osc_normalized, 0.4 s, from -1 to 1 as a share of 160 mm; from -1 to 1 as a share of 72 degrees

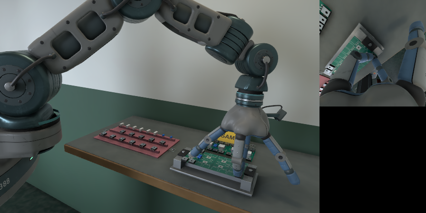R 685 54 54, -4 -6 -100, -55 -83 7, 2, tips 0 -11 157, 117 0 144, 0 11 157, -117 0 144. Base. Camera 455 -417 341, 6 96 -27, 100 -6 3

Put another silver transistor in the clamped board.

[0.000, 0.000, 0.000, 0.000, 0.000, 0.000, 0.85, 0.000, -0.013, -0.001, 0.020, 0.000, -0.014, 0.000, 0.019, 0.000, -0.020, 0.000, -0.014, 0.000, 0.000, 0.000]
